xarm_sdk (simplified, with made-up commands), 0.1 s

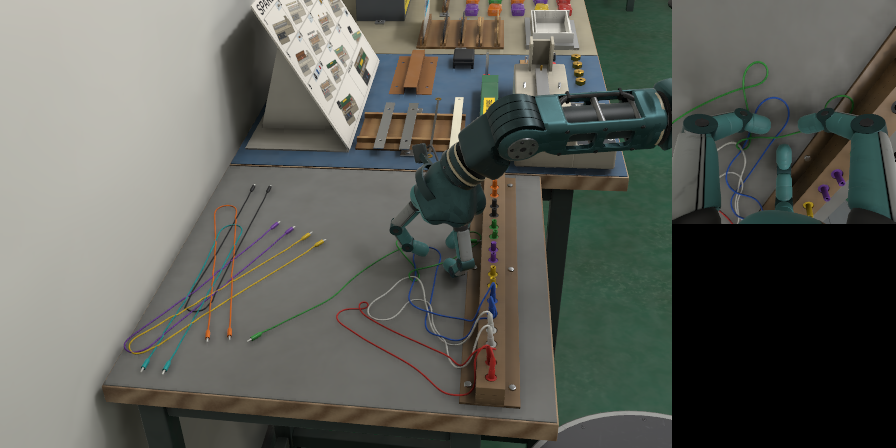R 391 26 6, 9 -15 -98, -100 1 -9, 35, tips 0 -25 136, 23 13 137, -22 13 137. Base. Camera 349 978 677, 16 -83 -54, -99 -16 -6
arm.set_servo_cartesian([391.3, 26.2, 6.2, -174.9, -8.6, -91.1])
arm.set_gripper_position(201)
arm.move_thumb(0.0, -25.5, 136.3)
arm.move_index(22.7, 13.1, 136.6)
arm.move_middle(-22.2, 12.8, 136.9)
base.move(0.0, 0.0, 0.0)

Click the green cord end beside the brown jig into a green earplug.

arm.set_servo_cartesian([391.3, 19.2, 3.1, -174.9, -8.5, -91.1])
arm.set_gripper_position(202)
arm.move_thumb(0.0, -26.2, 137.1)
arm.move_index(22.7, 13.2, 136.6)
arm.move_middle(-22.3, 13.0, 136.8)
base.move(0.1, 0.0, 0.0)
